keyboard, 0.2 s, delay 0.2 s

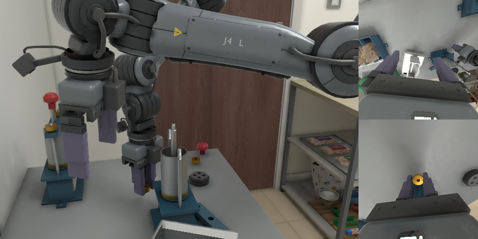R -88 445 730, -1 100 0, 60 1 80, 27. L -132 228 477, -6 99 8, 20 -7 98, 94. Camera 496, 0 35 94, 100 1 0

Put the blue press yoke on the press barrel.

R> a11 r35 w16 q8 x9
